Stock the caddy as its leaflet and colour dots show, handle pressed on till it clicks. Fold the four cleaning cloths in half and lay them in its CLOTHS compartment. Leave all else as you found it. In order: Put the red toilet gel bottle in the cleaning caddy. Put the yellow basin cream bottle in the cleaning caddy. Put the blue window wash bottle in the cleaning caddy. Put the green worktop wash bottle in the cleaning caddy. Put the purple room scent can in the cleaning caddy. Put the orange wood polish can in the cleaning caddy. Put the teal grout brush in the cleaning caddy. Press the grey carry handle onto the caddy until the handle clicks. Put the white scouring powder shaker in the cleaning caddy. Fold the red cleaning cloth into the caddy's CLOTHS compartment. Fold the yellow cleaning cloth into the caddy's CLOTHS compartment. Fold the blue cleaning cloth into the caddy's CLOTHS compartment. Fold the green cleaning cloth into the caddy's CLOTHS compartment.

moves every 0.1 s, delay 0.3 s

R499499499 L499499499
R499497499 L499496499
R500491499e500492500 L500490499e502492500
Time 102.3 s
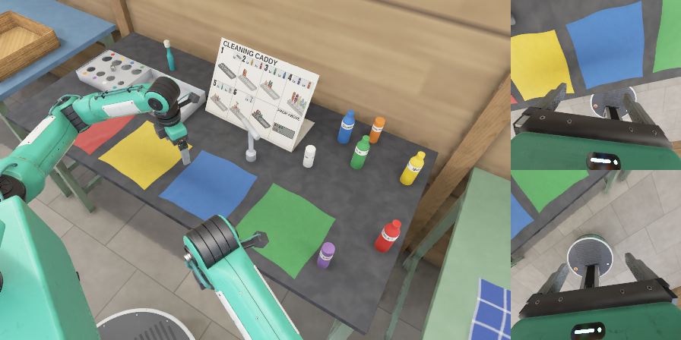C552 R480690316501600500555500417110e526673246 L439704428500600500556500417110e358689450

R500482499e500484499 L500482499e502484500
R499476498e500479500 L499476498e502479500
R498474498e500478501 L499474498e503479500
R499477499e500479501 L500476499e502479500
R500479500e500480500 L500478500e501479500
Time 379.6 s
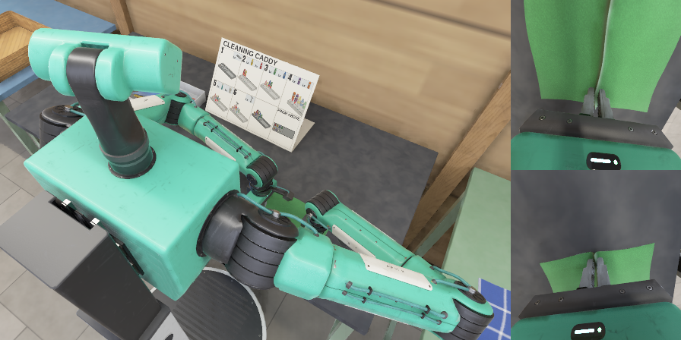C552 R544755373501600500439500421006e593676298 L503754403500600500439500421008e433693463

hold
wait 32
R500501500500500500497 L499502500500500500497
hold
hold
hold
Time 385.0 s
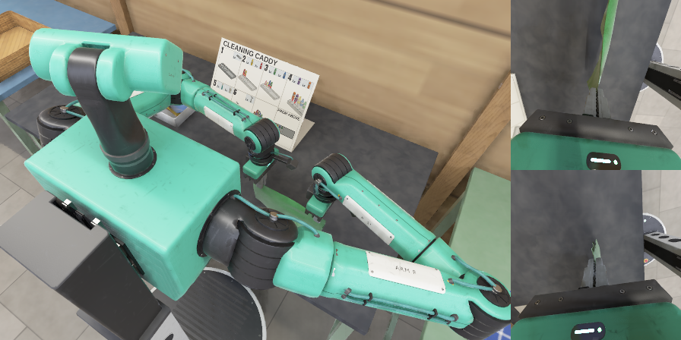C552 R544717375501600500440500420002e596664299 L503717405501600500440500420002e437677469

R492487528500497500500 L489488523500497500500e481472515
R493489524500497500500 L490489521500497500500e481479512
R495492518 L493492515500498500500
R496495511501499499500 L495495509
L497497504500499500500
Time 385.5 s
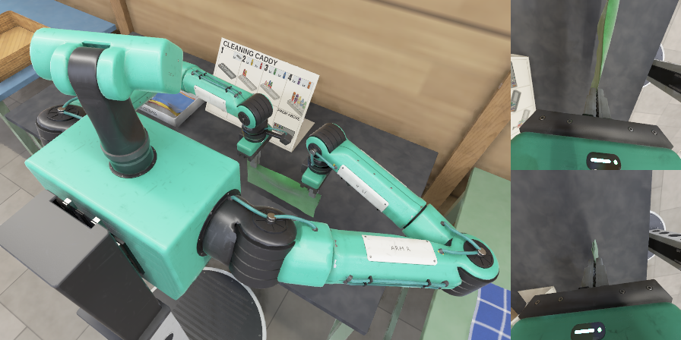C552 R540709390500600499444500417002e598666318 L498709418500600500444500417002e428667476

R498499500500499500500
hold
R499499500
hold
hold
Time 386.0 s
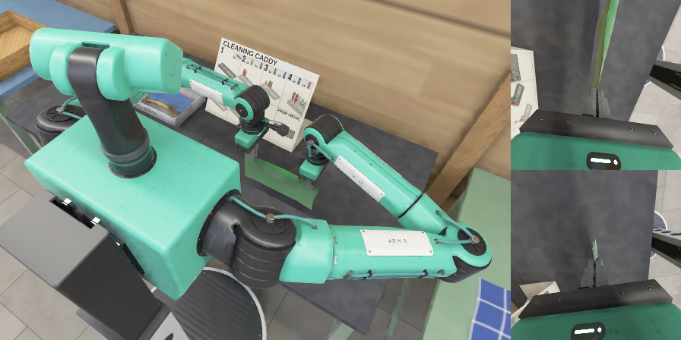C552 R539707394500600500446500416002e597666324 L497707422500600500446500416002e424664478

hold
hold
hold
hold
hold
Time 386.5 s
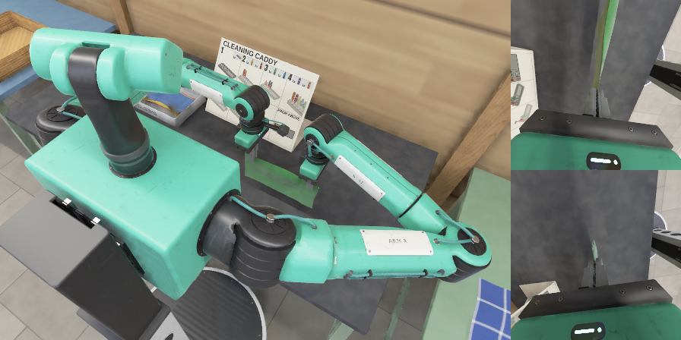C552 R540707395500600500446500416002e597666325 L497707422500600500446500416002e424664478

hold
hold
hold
hold
B500502500
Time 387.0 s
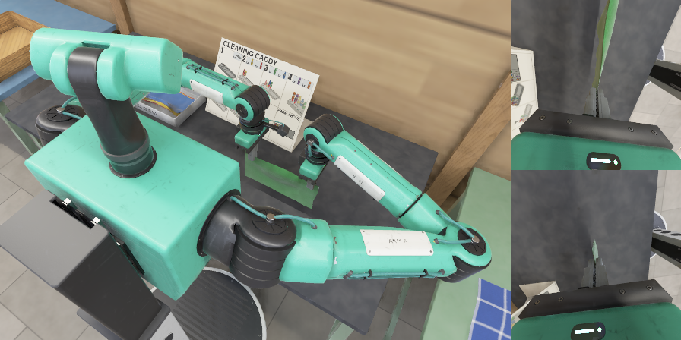C552 R540707395500600500446500416002e597666324 L497707422500600500446500416002e424664478

B500508500
B500516500
B500523500
B500529500
B500535500
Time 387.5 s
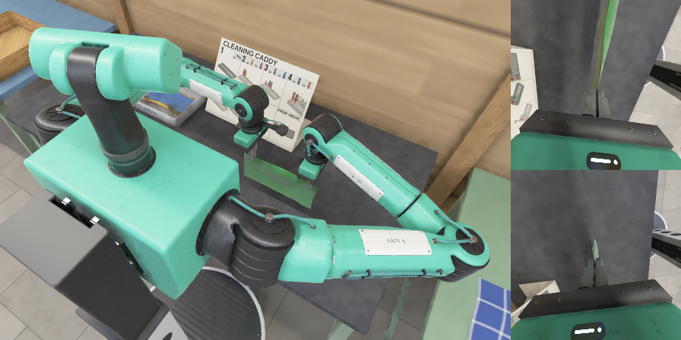C552 R538707395500600500446500416002e596666325 L495707423500600500446500416002e423664479

B500541499
B500546499
B500551500
B500556500
B500560500
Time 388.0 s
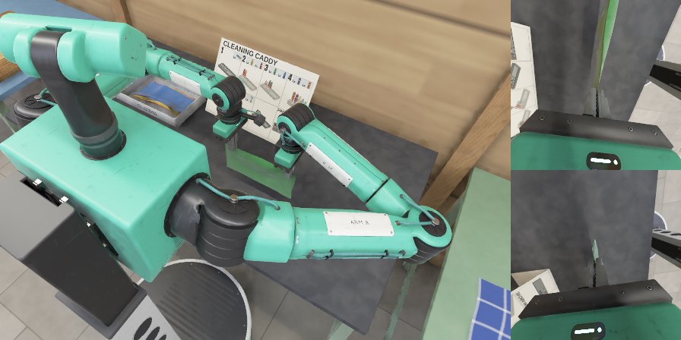C552 R522707406500600500446500416002e582666335 L479707433500600500445500416002e408664488

B500564500
B500566500
B500569499
B500570499
B500571500
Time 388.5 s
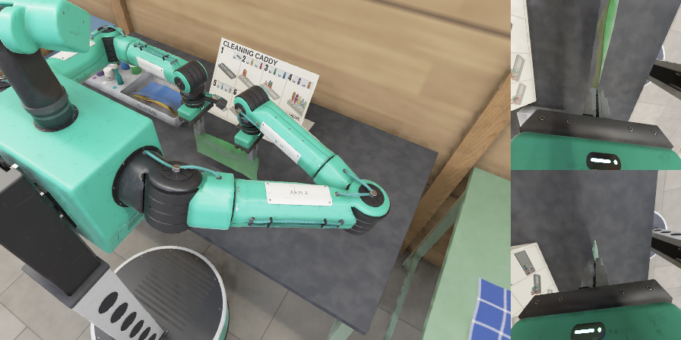C552 R494707423500600500446500416002e555666351 L451707451500600500445500416002e382664505

B500572500
B500572499
B500570499
B500569500
B500567500
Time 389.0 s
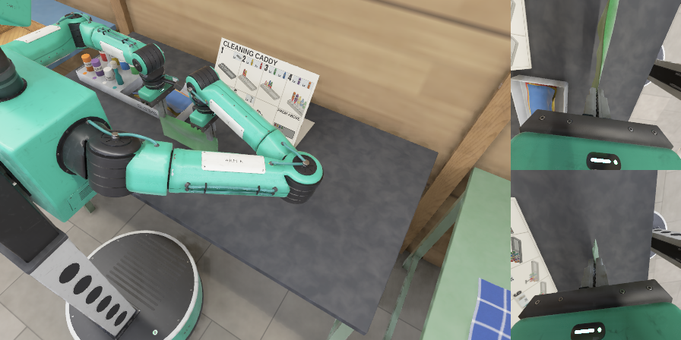C552 R461707444500600500446500416002e522666372 L419707472500600500445500416002e349664526

B500564500
B500560500
B500556500
B500552499
B501547499
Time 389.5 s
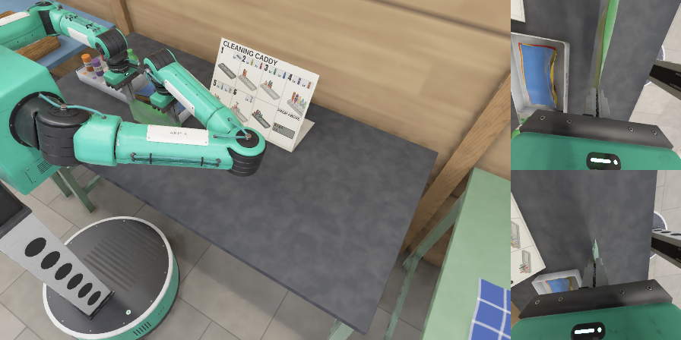C552 R430707464501600500445500416002e491666392 L387707492500600500445500416002e318664547

B500541500
B500536500
B500530500
B500523500
B500516500
